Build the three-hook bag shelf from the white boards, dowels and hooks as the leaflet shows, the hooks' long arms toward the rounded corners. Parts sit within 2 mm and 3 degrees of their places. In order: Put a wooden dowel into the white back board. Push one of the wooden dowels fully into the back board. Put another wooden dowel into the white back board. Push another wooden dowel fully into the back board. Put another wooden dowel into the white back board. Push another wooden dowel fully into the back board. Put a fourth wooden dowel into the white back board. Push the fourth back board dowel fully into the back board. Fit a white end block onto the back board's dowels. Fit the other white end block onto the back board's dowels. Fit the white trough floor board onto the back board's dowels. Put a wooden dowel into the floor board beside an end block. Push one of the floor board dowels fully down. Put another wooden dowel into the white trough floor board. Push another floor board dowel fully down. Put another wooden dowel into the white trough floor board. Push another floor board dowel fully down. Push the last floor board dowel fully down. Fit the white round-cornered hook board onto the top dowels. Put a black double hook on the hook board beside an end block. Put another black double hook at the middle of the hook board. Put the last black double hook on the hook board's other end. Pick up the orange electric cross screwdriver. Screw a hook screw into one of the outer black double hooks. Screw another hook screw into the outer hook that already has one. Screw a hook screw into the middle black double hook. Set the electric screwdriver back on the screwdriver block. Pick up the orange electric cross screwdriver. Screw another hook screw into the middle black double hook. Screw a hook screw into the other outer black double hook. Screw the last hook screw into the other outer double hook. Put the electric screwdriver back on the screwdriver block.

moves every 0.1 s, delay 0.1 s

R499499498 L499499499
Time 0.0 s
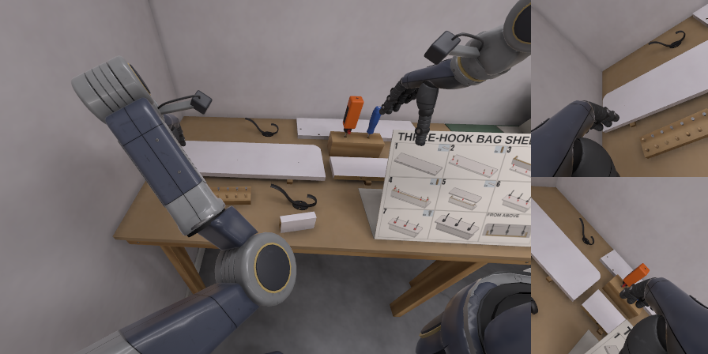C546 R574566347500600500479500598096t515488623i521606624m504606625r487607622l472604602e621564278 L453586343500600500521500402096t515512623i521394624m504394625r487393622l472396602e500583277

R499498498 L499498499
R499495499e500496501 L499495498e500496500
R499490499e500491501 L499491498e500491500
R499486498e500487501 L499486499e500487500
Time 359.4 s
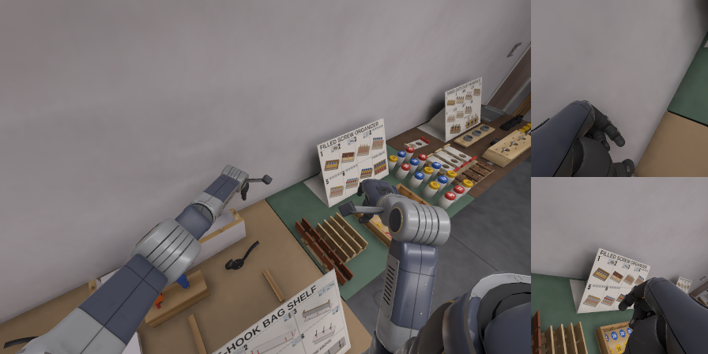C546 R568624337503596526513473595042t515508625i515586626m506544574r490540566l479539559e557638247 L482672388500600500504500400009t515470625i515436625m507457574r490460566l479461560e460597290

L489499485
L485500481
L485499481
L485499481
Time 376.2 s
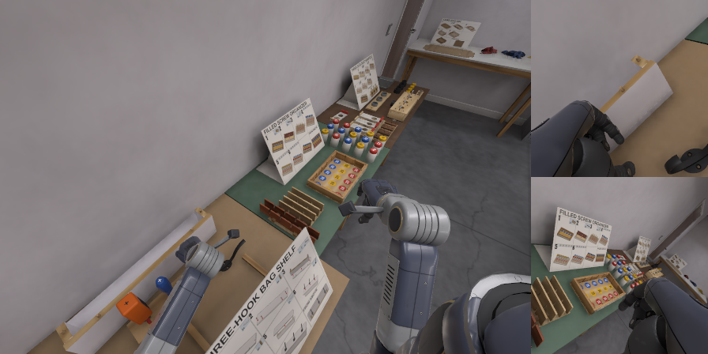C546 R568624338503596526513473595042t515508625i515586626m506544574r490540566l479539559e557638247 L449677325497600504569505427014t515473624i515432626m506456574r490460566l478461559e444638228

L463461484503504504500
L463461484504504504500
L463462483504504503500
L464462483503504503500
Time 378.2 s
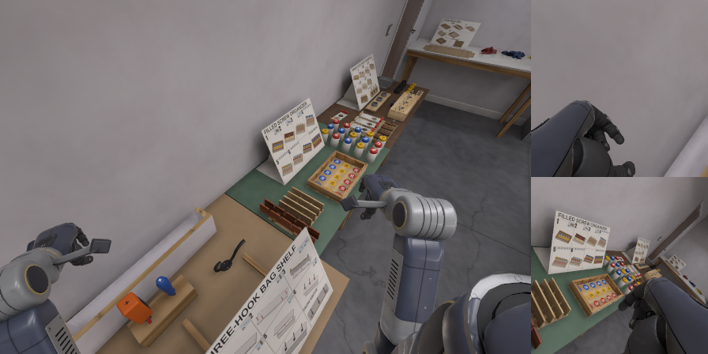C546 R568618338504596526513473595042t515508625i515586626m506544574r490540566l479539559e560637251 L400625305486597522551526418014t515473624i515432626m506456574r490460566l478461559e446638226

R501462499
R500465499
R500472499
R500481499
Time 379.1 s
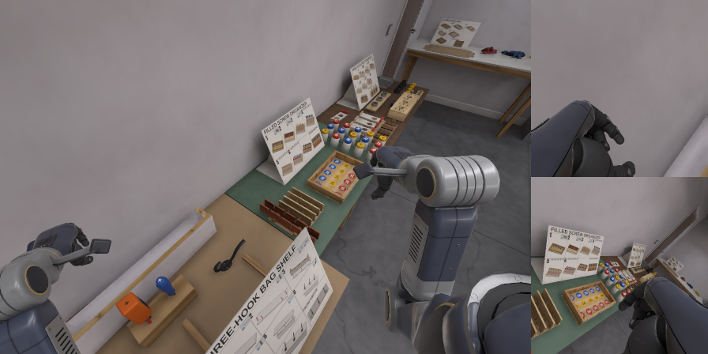C546 R568599338503596526513473595042t515508625i515586626m506544574r490540566l479539559e576628276 L400625305486597521551526418014t515473624i515432626m506456574r490460566l478461559e446638226

hold
R500500499
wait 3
Re508498497
Re520495494
R500499499e527492492
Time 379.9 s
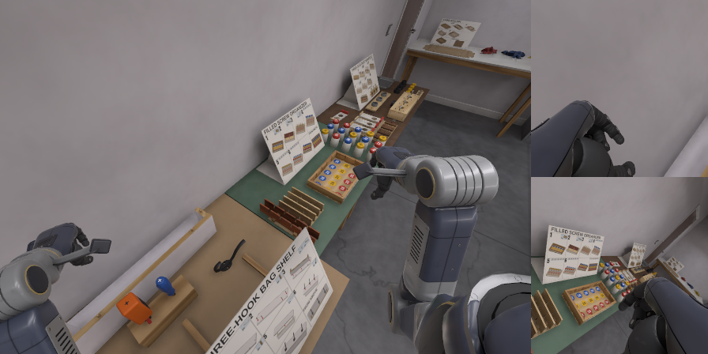C546 R568599338504596526513473595042t515508625i515586626m506544574r490540566l479539559e578628275 L400625305486597522551526418014t515473624i515432626m506456574r490460566l478461559e446638226

Re530489491
Re531487490
Re532485490
Re532482489
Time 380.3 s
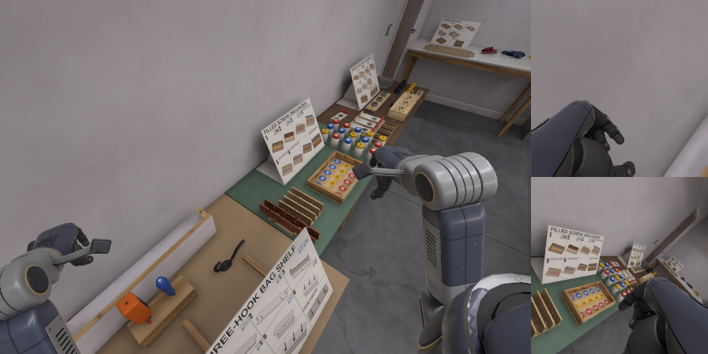C546 R568599338504596526514473595042t515508625i515586626m506544574r490540566l479539559e590623271 L400625305486597522551526418014t515473624i515432626m506456574r490460566l478461559e446638226

Re533478489
Re533475488
Re533472488
Re532468488
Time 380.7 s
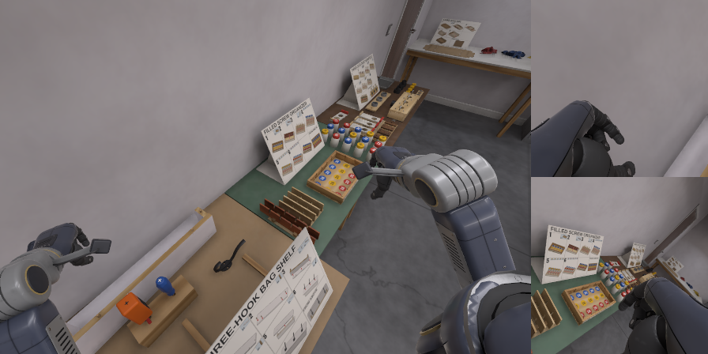C546 R568599338504596526514473595042t515508625i515586626m506544574r490540566l479539559e604614266 L400625305486597521551526418014t515473624i515432626m506456574r490460566l478461559e446638226

Re530464487
Re523468489
hold
R499500498
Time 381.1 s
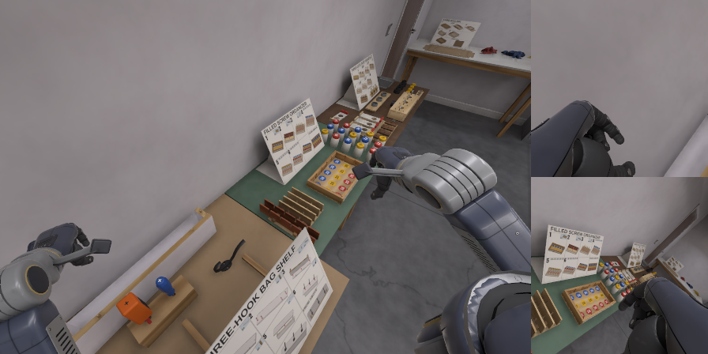C546 R568599338504596526514474595042t515508625i515586626m506544574r490540566l479539559e617599261 L400625305486597522551526418014t515473624i515432626m506456574r490460566l478461559e446638226

hold
hold
R500500499
R500508498
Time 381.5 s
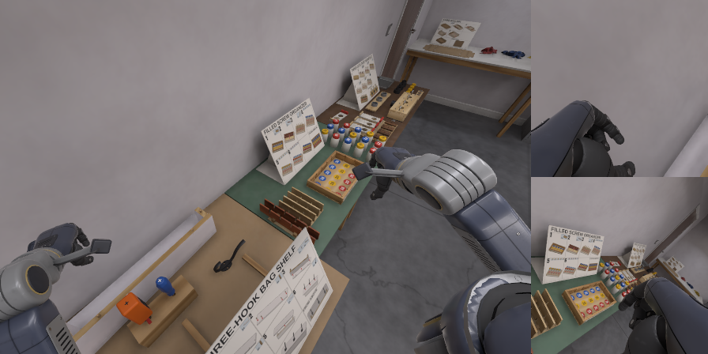C546 R568599338503596526513473595042t515508625i515586626m506544574r490540566l479539559e617599261 L400625305486597521551525418014t515473624i515432626m506456574r490460566l478461559e446638225

R500518498e496512487
R500529499e493518480
R500536499e488523475
R499536498e486522473
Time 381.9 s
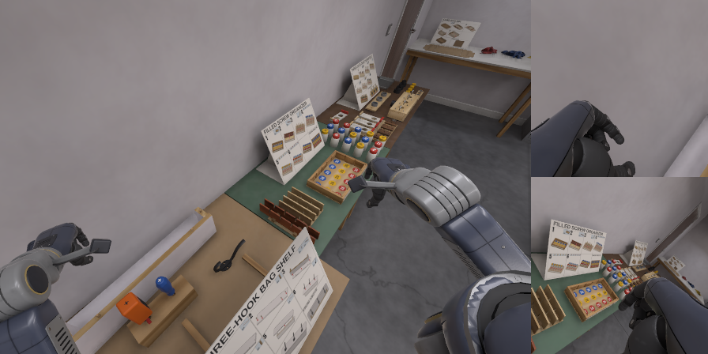C546 R568609338503596526513474596042t515508625i515586626m506544574r490540566l479539559e615604256 L400625305486597521551526418014t515473624i515432626m506456574r490460566l478461559e446638226

R499533498e487518475
R499526499
R500517499
R500508499
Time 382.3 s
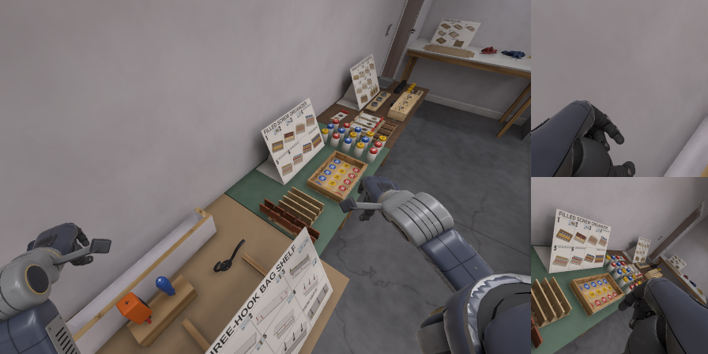C546 R568622338504596526513473595042t515508625i515586626m506544574r490540566l479539559e610612245 L400625305486597521551526418014t515473624i515432626m506456574r490460566l478461559e446638226

hold
R500500498
hold
hold
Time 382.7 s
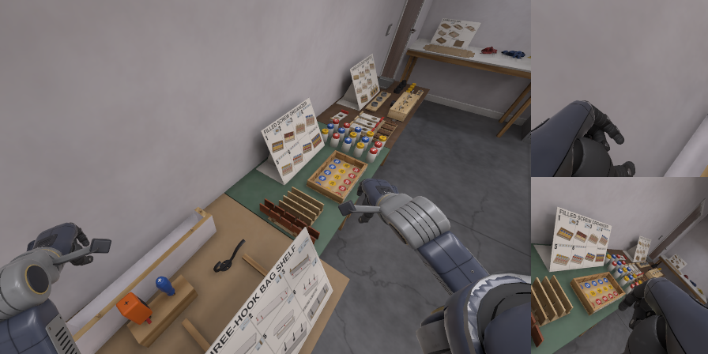C546 R568624338504596526514473595042t515508625i515586626m506544574r490540566l479539559e609613243 L400625305486597521551526418014t515473624i515432626m506456574r490460566l478461559e446638226

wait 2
B501499503
B503497511
B506495523
B510493536
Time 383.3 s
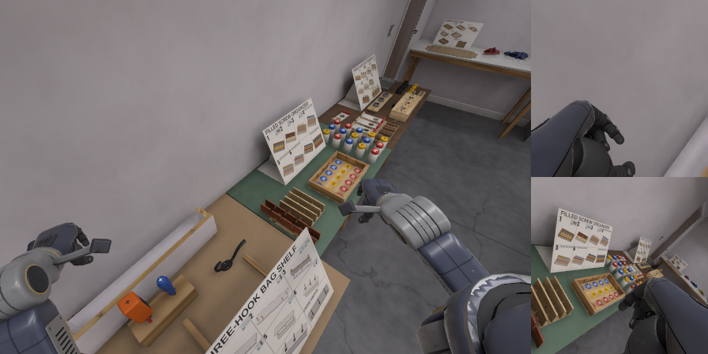C546 R568624338503596526513473595042t515508625i515586626m506544574r490540566l479539559e609613244 L400625305486597522551526418014t515473624i515432626m506456574r490460566l478461559e446638226

B513490547
B515488557
B518486564
B520485570
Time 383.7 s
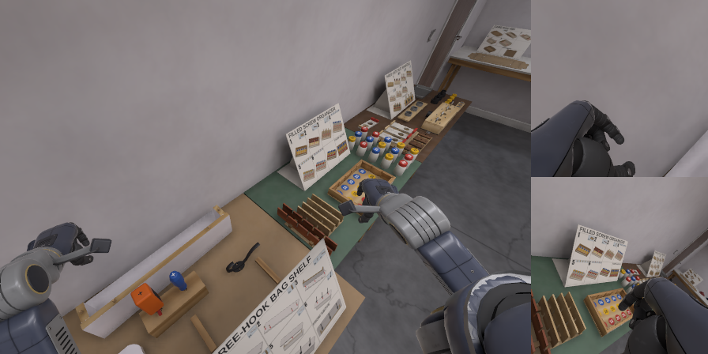C546 R568624338503596526513473595042t515508625i515586626m506544574r490540566l479539559e609613244 L400625305486597522551526418014t515473624i515432626m506456574r490460566l478461559e446638226

B520485574
B521485576
B521484575
B520485572
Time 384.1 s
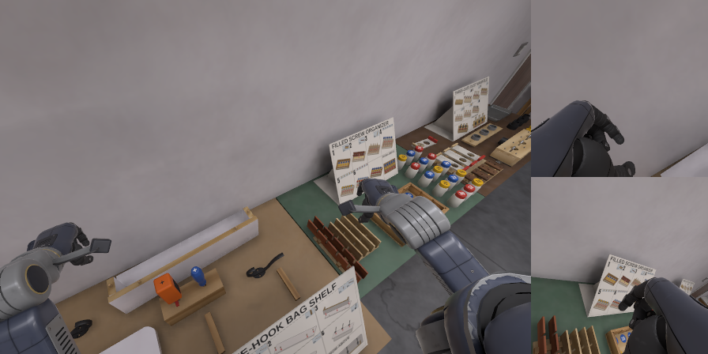C546 R568624338503596526514474595042t515508625i515586626m506544574r490540566l479539559e609613244 L399625305486597522551526418014t515473624i515432626m506456574r490460566l478461559e445638226

B518486568
B517487561
B515489553
B512491542
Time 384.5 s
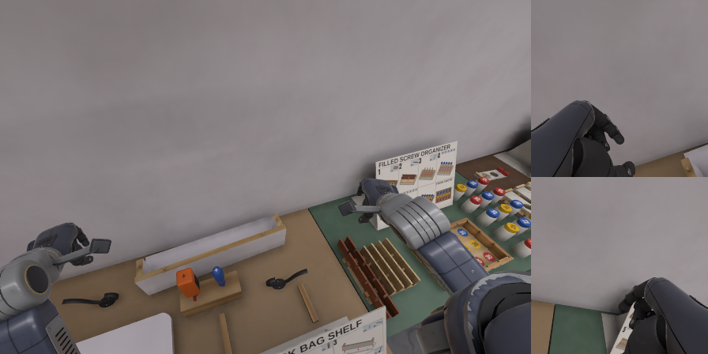C546 R568624338503596526513474596042t515508625i515586626m506544574r490540566l479539559e609613243 L400625305486597521551525418014t515473624i515432626m506456574r490460566l478461559e446638225

B508493531
B505496519
hold
hold
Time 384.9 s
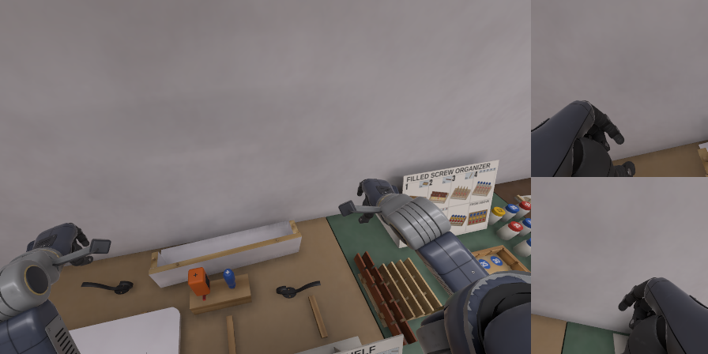C546 R568624337503596526514474596042t515508625i515586626m506544574r490540566l479539559e609613242 L400625304486597521551525418014t515473624i515432626m506456574r490460566l478461559e446638225

hold
hold
hold
R500501500t500498500i500502500 L501498501
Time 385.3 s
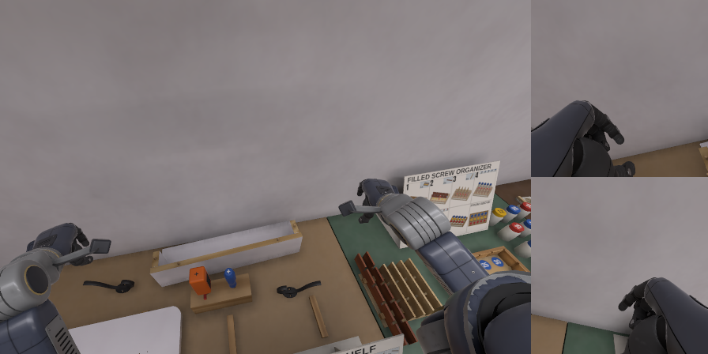C546 R568624338503596526513473595042t515508625i515586626m506544574r490540566l479539559e609613244 L400625305486597522551526418014t515473624i515432626m506456574r490460566l478461559e446638226

R498504501499499501500t500489500i500511500 L504489505499500499500t500509500i500492500
R496509501498498502500t500486500i500514500 L508478510498500499500t500517500i500484500
R494515503497497504500 L513468517497501498500t500524500i500476500
R493519505496496505500 L517463523496501497500t500526500i500477500
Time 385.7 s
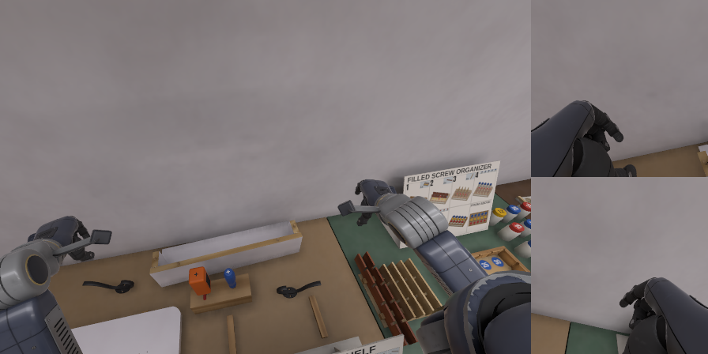C546 R567626339502597525512475596056t515499625i515596626m506544574r490540566l479539559e609613244 L401620307487597520552524418025t515481625i515425626m506456574r490460566l478461559e439637231

R491524508495495506500 L521465530495501497500i500483499
R490528509495494507500 L525474534495501497500i500491499
R490530508495494507500 L529490536495501497500
R490530508494494507500e500500508 L528506535496501498500
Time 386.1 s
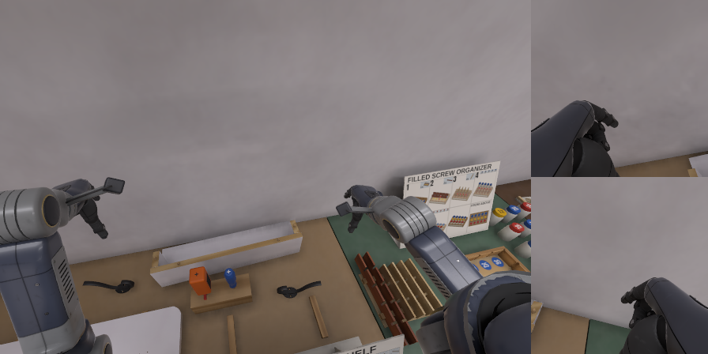C546 R563636342492598517507483598063t515494625i515600626m506544574r490540566l479539559e608614244 L411606320491599513551516416063t515506625i515401625m506456574r490460566l478461559e424627253

R489530508494494508500e501499511 L520526526496501498500
R489530508494494508500e501500512 L512543516496501497500
R489530508495494507500e500500513 L507552509496501497500
R488529508495494507500 L504553506496501497500
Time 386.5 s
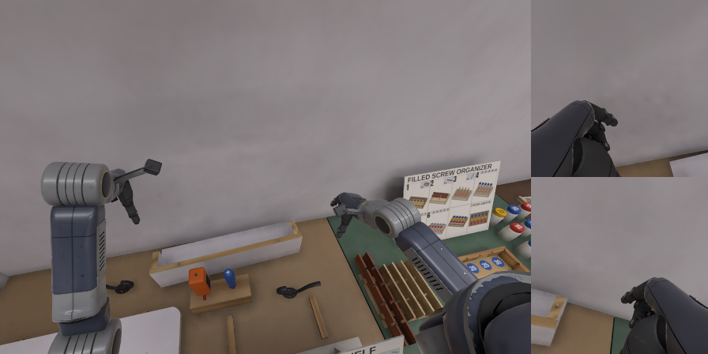C546 R557650345479598506499493600063t515494625i515600626m506544574r490540566l479539559e607614248 L420616332495600506551507414064t515507625i515400625m506456574r490460566l478461559e426626256

R488530509494494507500 L503553506496501497500
R489530509494494508500 L503553506496501497500
R490530509494495508500 L504553506496501497500
R489530509495495507500 L505553505496501497500
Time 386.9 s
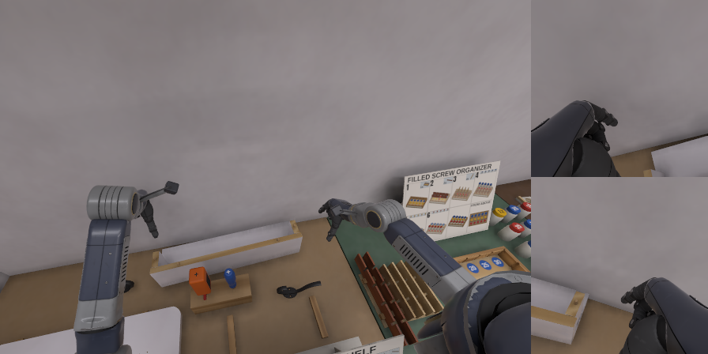C546 R552664349468595495490502599063t515494625i515600626m506544574r490540566l479539559e607614256 L422640335500600499549499413064t515507625i515400625m506456574r490460566l478461559e432632248

R488531509495494507500 L504553505496501498500
R488531509494494507500 L504552505496501498500
R488530509494494507500 L504552505496501497500
R489530509495494507500 L503552506496501497500e498499502
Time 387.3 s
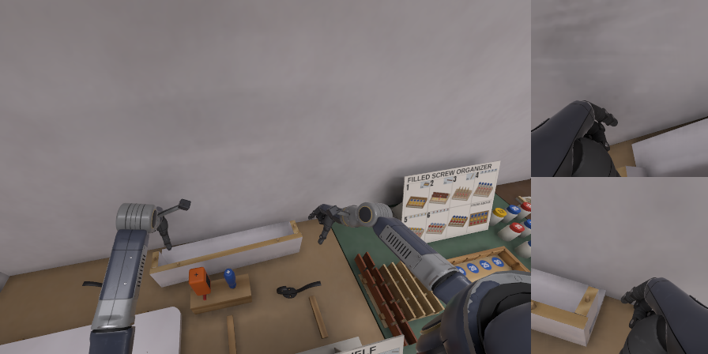C546 R547678353459590483481510598063t515494625i515600626m506544574r490540566l479539559e602616265 L424664338504600491548491413064t515507625i515400625m506456574r490460566l478461559e435634244

R490528508495495507500 L503552506496501498500e496497506
R491525507495495506500 L503550506497500498500
R492520505497496504500 L504544505497500497500
R494514503498498503500 L503536504498501498500
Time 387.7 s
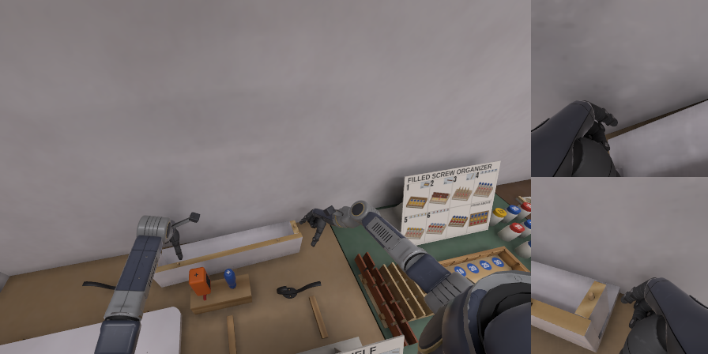C546 R542690357452583471471516594063t515494625i515600626m506544574r490540566l479539559e594618276 L426687341507599485546483413064t515507625i515400625m506456574r490460566l478461559e435633246

R496509501499499502500 L501524502499501499500
R497506500499499502500 L501514500
hold
R500500499 L500501499500500500500
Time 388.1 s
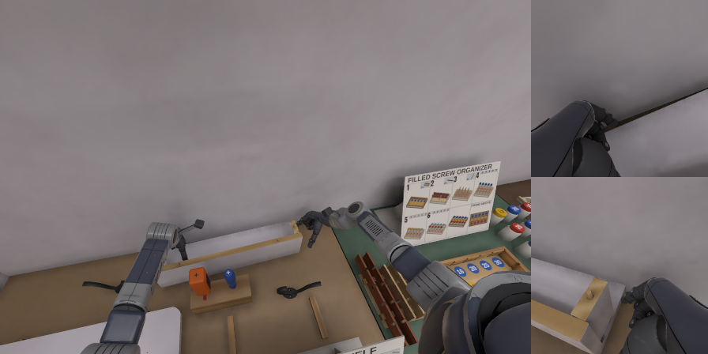C546 R540695358450580468467517593063t515494625i515600626m506544574r490540566l479539559e589619281 L427699342510598482545479413064t515507625i515400625m506456574r490460566l478461559e435631250

hold
hold
R497500499 L500501499t500504499i500496499
R495502498 L499502500t500505498i500495498
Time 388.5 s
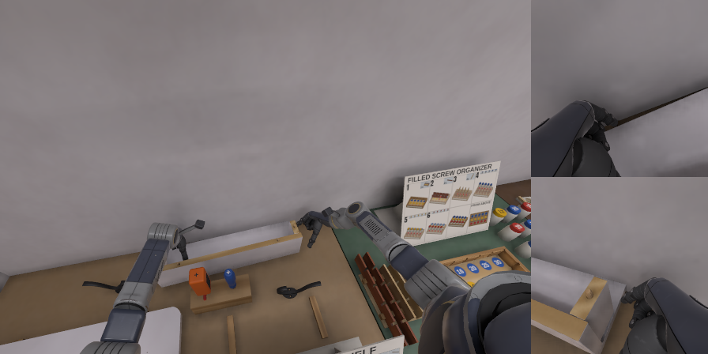C546 R540695358449580468467517593063t515494625i515600626m506544574r490540566l479539559e588619281 L427699342510598481545479413064t515507625i515400625m506456574r490460566l478461559e434631250

R495503497 L499503500
R495502497 L499504499t500503499
R493502497 L500506499
R491503497 L500507499
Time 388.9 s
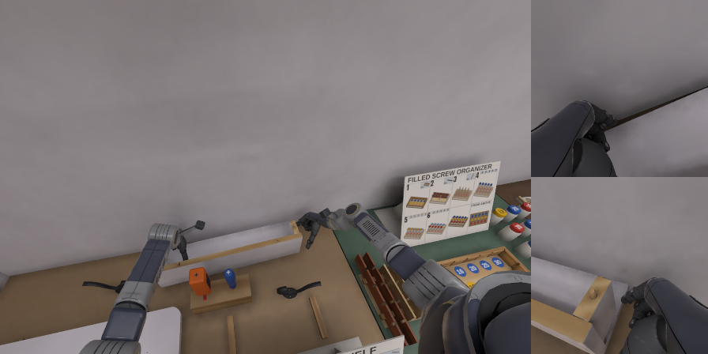C546 R538697358449580468467517593063t515494625i515600626m506544574r490540566l479539559e587619281 L427701342510598481545479413069t515511623i515399625m506456574r490460566l478461559e434631251

R489504496 L499509499
R489504495e498500502 L499510499
R493502492 L501507495i500495498
R499499490 L502503492
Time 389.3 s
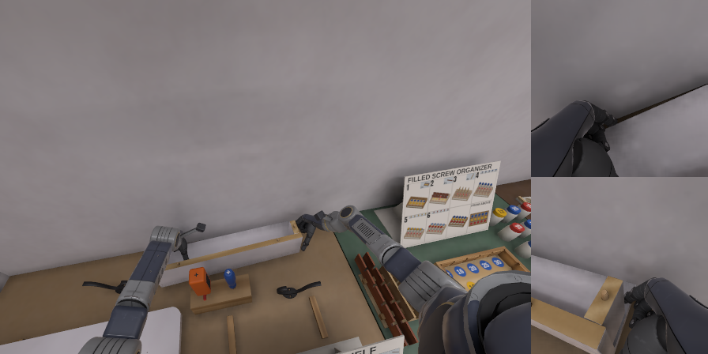C546 R534699356449580467467517593063t515494625i515600626m506544574r490540566l479539559e586620281 L427705342509598482545479413070t515512623i515398625m506456574r490460566l478461559e435631252

R502499487 L503501490i500496498
R503499486 L503501489i500497499
R503499485 L503501489
R502499485i500497501 L502501489
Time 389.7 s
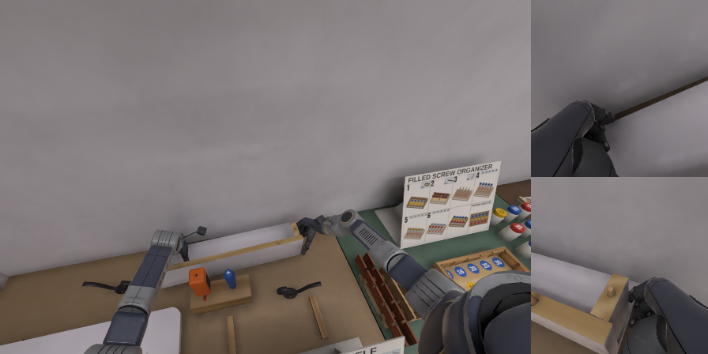C546 R534699352449580468468517593064t515494625i515602625m506544574r490540566l479539559e588621276 L428706340509598482545480413073t515513623i515392623m506456574r490460566l478461559e435632248

R502499486 L502500489i500502501
R502499487i500496501 L501500489i499505502
R502499487 L502500489i499506502
R503499486i500495501 L502500489i498507503
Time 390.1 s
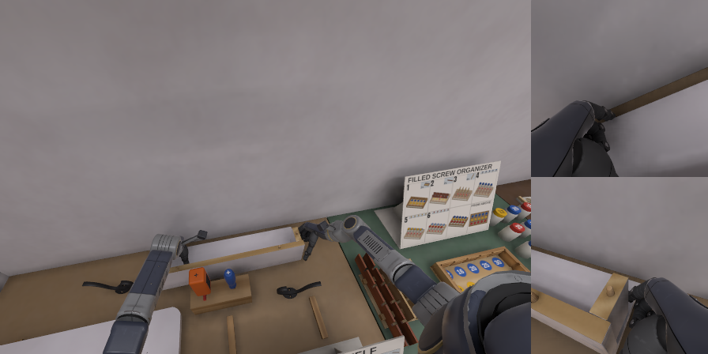C546 R535699347449580468468517593064t515494625i515602625m506544574r490540566l479539559e590623271 L429706337509598482545480413075t515512623i516389622m506456574r490460566l478461559e437633245

R503499486 L502500489i498508503
R502499487 L502500490i498509503
R501498492 L501499493i499509503
R502496497 L500497497i499508503
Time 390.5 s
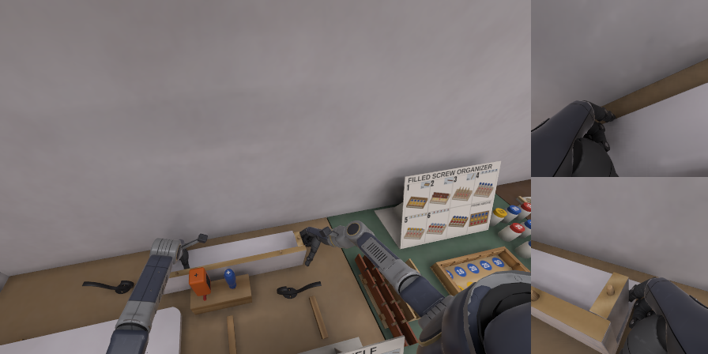C546 R536699342449580468467517593064t515494625i515601625m506544574r490540566l479539559e591624265 L430706333509598482545480413073t515512623i515392623m506456574r490460566l478461559e438635242

R507493501i500496501e506495505 L500490500
R513490504 L500482502
R517489505 L499478500
R517489504i500501500 L499478499i500496499
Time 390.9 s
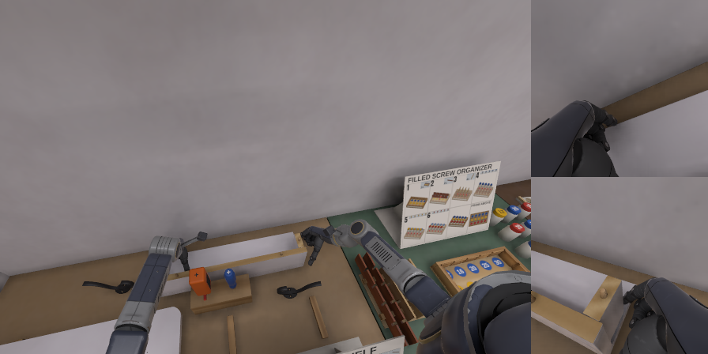C546 R540696343450580467467517593062t515494625i515598626m506544574r490540566l479539559e594623265 L430702334510598481545479413069t515512623i514400625m506456574r490460566l478461559e438635242

R511493501i500503500 L500487499i501494498
hold
L499499500
Li500496499
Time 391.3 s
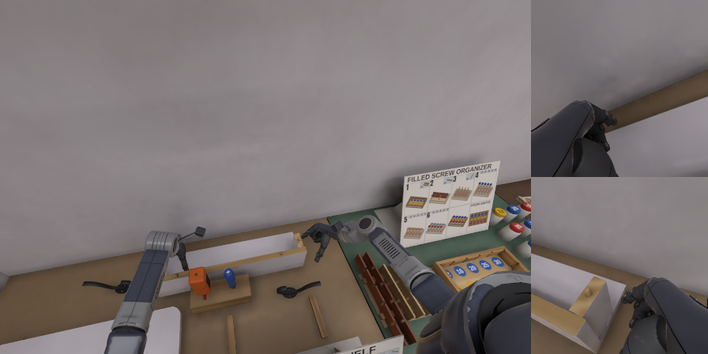C546 R544694344449580468467517593063t515494625i515599626m506544574r490540566l479539559e595622266 L430696334509598482545479413070t515512623i515398625m506456574r490460566l478461559e438635242

R500499499
R500499499i500502499
hold
Lm500500501
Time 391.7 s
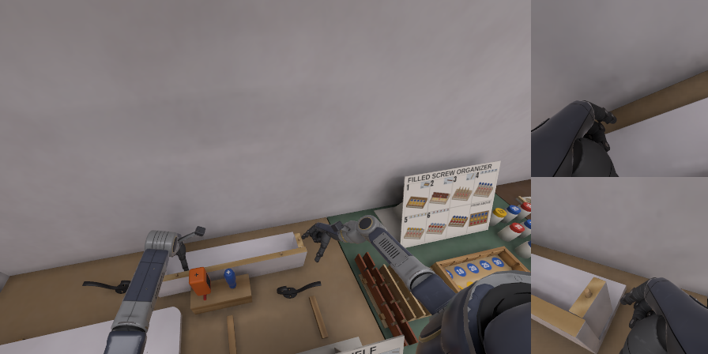C546 R544694344449580468467517593062t515494625i515598626m506544574r490540566l479539559e595622266 L430696334510598481545479413072t515512623i515395624m506456574r490460566l478461559e438635242

Li502500500m499499512r500501505l501501501
Li504500500m498489533r499499524l502503513
Li505500500m498459547r497474550l499491538
Lm498446538r497440549l493459547
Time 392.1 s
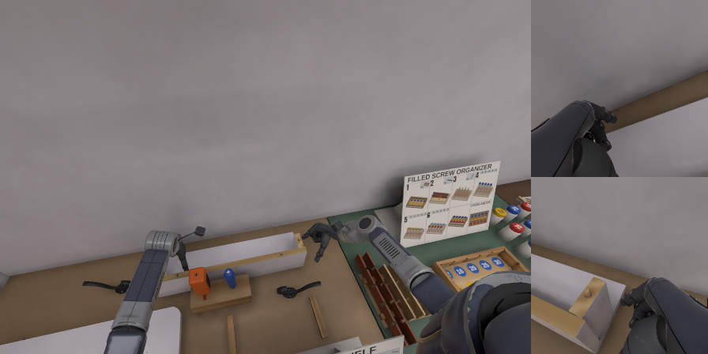C546 R544694344449580468467517593061t515494625i515596627m506544574r490540566l479539559e595622266 L430696334510598481545479413072t515512623i517395624m506456588r490462574l479462563e438635242

Lm500455518r499440530l491438530
Lm500472502r500457506l494445506
Lm500487499r501485498l499472495
Lr500492499l501489495
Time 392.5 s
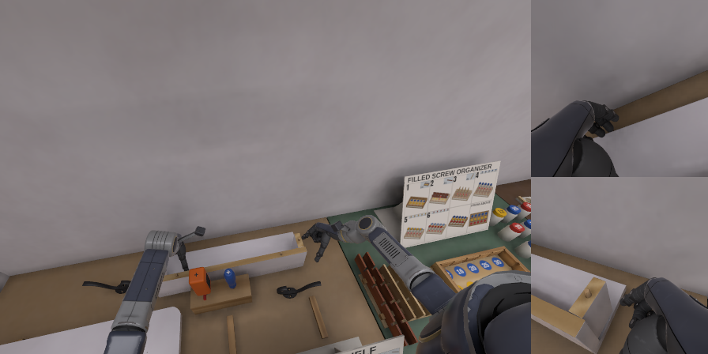C546 R544694344449580468467517593061t515494625i515596627m506544574r490540566l479539559e595622266 L430696334510598481545479413096t515512623i521394624m504401626r488401623l471407607e438635242

Lm500497500
Ll500497498
Rt500499500i501506499m500500510r500500503l500500501
Rt500497499i504508498m499508529r499500521l501497511
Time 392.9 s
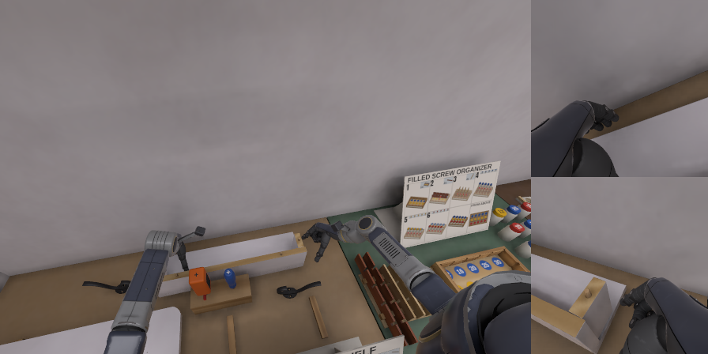C546 R544694344449580468467517593061t515494625i515596627m506544574r490540566l479539559e595622266 L430696334509598481545479413096t515513623i521394624m504394625r488393622l472396602e438635242

Rt500495499i505509498m498536547r497523548l499507536
Rt500495499i505506499m498559540r496558551l494538548
Rm499553521r498560533l491565531
Rm500529504r500541508l493554509
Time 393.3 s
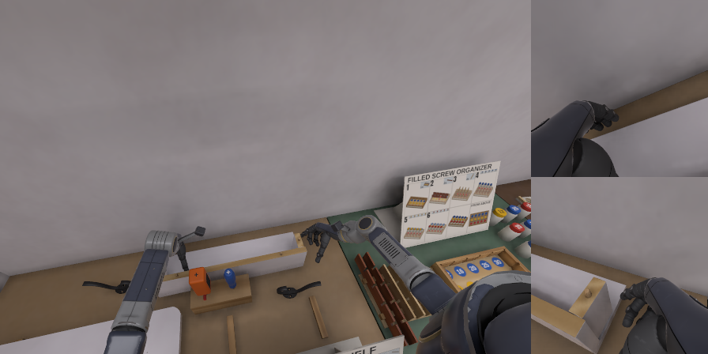C546 R544694344449580468467517593086t515489623i520605624m504574622r488560614l478545596e595622266 L430696334510598481545479413096t515513623i521394624m504393625r488393622l472396602e438635242

Rm500511499r501519498l499528495
Rr500510498l501510495
Rr500506499l501506497
hold
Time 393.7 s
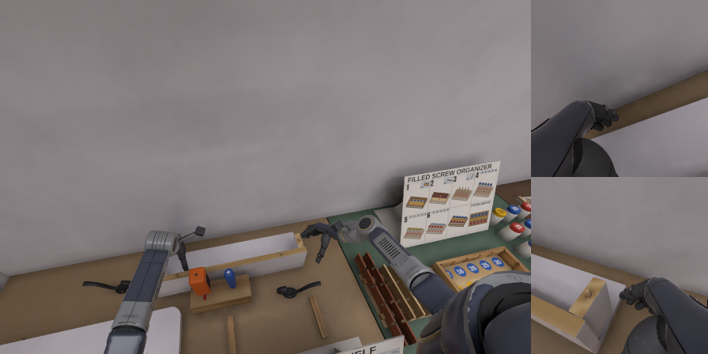C546 R544694344449580468467517593096t515488623i521604625m504605626r487605622l472600604e595622266 L430696334510598481545479413096t515513623i521394624m504393625r488393622l472396602e438635242

Rm500501500
hold
hold
R503489498502501497500 L500488499
R507477497504504494500 L500475499
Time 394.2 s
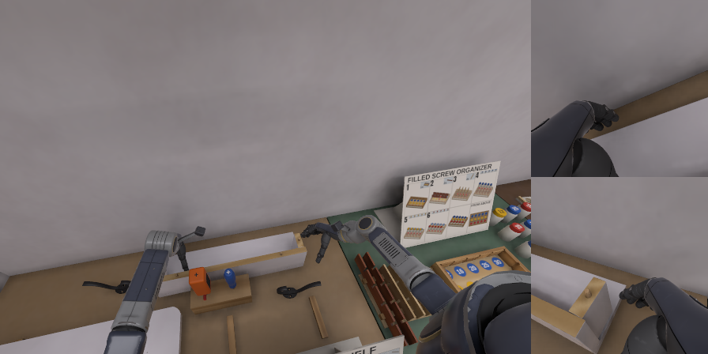C546 R544693344450580468468517593096t515488623i521604625m504606625r487607621l472604602e595622266 L430695334510598481545479413096t515513623i521394624m504393625r488393622l472396602e438635241

R511465495507507492500e520491476 L499462498
R512457494509508490500 L499452498
R513452493509509489500 L500446499
R513451494509509488500 L500445499e490494514
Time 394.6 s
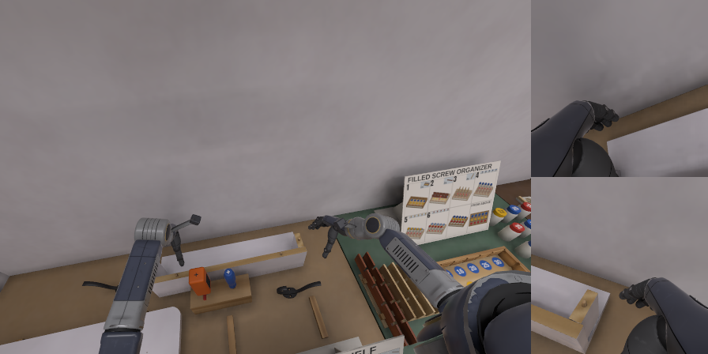C546 R550677343459589483480510597096t515488623i521604625m504606625r487607621l472604602e603618256 L430677334509598482545480413096t515513623i521394624m504393625r488393622l472396602e437635242

R513451495509509488500 L499445500e488492517
R513451495509510488500 L499445500e488490521
R513451495509510488500 L500445500
R513451494509509488500 L499444498
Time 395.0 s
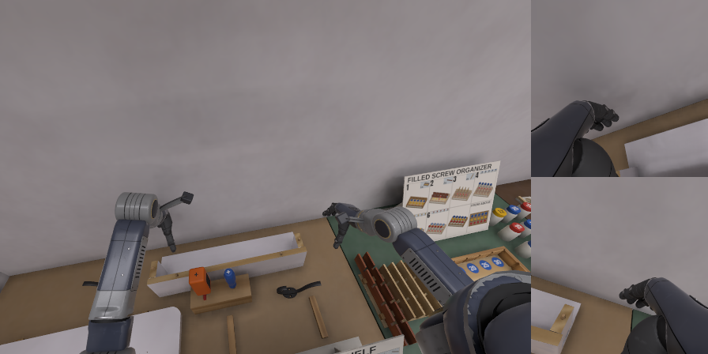C546 R557656342475597501496498600096t515488623i521604625m504606625r488607621l472604602e607615246 L430654334509598482545480413096t515513623i521394624m504393625r488393622l472396602e433632248

R514451494510509488500 L496444496
R514452495510509488500 L492447492501500500500
R512456495508509489500 L483458482506499503500
R510462496507508491500 L473470471511498506500
